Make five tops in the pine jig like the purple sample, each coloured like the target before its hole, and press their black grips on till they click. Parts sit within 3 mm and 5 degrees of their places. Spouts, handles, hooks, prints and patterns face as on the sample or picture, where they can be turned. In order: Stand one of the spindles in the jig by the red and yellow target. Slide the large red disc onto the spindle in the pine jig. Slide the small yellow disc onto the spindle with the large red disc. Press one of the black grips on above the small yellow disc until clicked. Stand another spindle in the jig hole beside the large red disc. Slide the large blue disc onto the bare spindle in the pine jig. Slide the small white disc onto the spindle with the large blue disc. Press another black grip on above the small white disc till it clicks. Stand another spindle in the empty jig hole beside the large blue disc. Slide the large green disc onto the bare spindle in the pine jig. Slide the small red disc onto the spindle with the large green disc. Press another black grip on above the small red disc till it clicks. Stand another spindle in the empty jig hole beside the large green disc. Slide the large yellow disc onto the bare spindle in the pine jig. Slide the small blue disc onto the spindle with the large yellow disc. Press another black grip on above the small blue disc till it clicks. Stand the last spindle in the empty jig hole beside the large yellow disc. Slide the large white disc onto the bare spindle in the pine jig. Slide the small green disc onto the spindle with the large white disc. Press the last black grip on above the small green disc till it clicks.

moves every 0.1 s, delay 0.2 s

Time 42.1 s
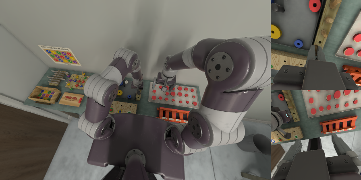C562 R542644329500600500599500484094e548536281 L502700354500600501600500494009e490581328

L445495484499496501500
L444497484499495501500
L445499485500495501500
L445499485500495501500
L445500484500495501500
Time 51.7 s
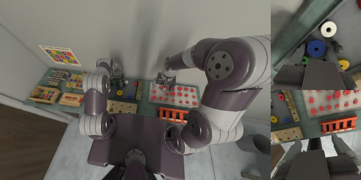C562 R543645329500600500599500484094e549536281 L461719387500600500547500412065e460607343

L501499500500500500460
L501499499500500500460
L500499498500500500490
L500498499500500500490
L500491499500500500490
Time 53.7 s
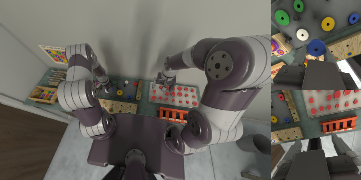C562 R543645329500600500599500484094e549536281 L441693351501600501572500431054e448572324

L484507469500493500500
L489503478499494501500
L495500488
hold
L500499499500500500500
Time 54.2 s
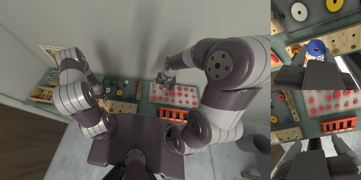C562 R543645329500600500599500484094e549536282 L433697336500600500580500440054e440573319

hold
hold
L496501492
L492503486
L491504485
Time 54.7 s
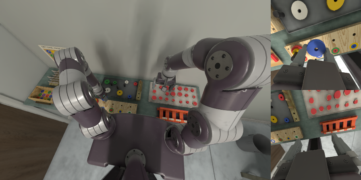C562 R543645329500600500599500484094e549536282 L432697335500600500580500440054e439573319

L493505487
L496506492
L499506497
L500506499
L501507499
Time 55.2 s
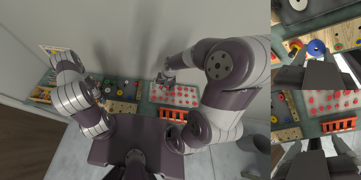C562 R543645329500600500599500484094e549536282 L429701330500600500580500441054e435575317

Re501500500 L501510499e500511499
Re501500500 L501514499e501515498
Re499500500 L500517499e501518498
Re500500501 L500518499e500519499
L500513499
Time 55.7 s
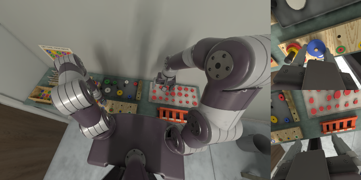C562 R543644329500600500599500484094e549536282 L429707330500600500580500441054e435580318

L501506499
L501502499
hold
hold
hold
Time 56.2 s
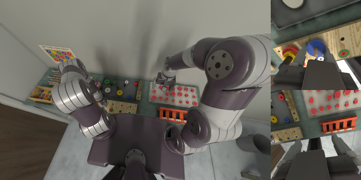C562 R543644329500600500599500484094e549536282 L429712330500600500580500441054e435586318

L501500499500500500512
hold
hold
hold
L500494499
L500486499
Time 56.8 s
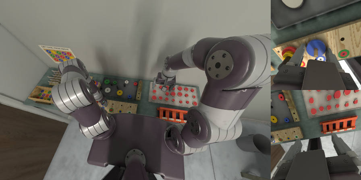C562 R543644329500600500599500484094e549536282 L429712330500600500580500441066e435586318

L506482506
L516484518
L525490529500499500500
L530495536500496500500
L533499539500493500486
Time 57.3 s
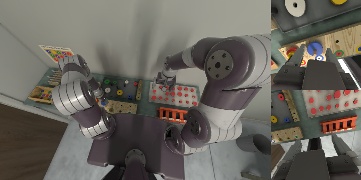C562 R543644329500600500599500484094e549536282 L433705335500600500581500441066e439581318

L534500540500491499500
L534500540500490499500
L533501540501489499500
L533501540501489500500
L534501540501490500500
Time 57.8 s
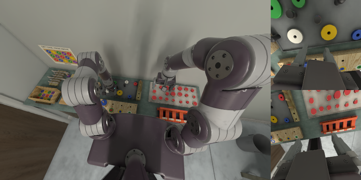C562 R543644329500600500599500484094e549536281 L450705356500600499588500453052e452583327

L534502540501490499500
L534502541501489499500
L532502540501489499500
L530501536501489499500
L525501530501490500500
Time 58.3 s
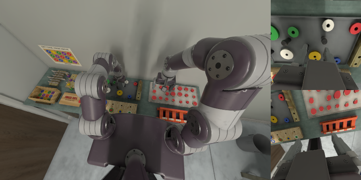C562 R543644329500600500599500484094e549536281 L467706378499600500596500471052e463592335

L520501523500492500500
L512500514500495499500
L505499506501497499500
hold
hold
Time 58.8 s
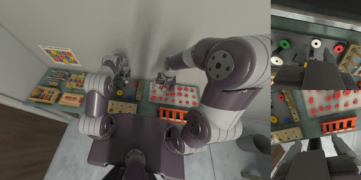C562 R543644329500600500599500484094e548536281 L477707390500600499599500485052e470601340

L500509499
L500519499
L500525499
L500523500
L500517499
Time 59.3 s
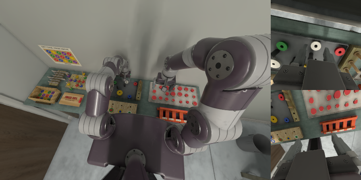C562 R543644329500600500599500484094e549536281 L477714390500600500599500486052e470607341

L500509498
hold
L500500499
hold
hold
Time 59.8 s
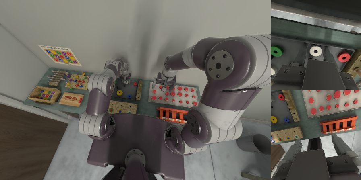C562 R543644329500600500599500484094e549536281 L477719390500600500599500486052e470611342

L500499500500500500460
L500499499500500500460
L500499499500500500460
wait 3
L500499499500500500460
hold
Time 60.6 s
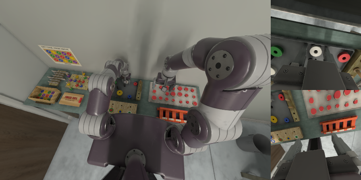C562 R543644329500600500599500484094e549536281 L477719390500600500599500486041e470611342

L500498499
L500490499
L499479497
L495468493
L489461487
L482460478
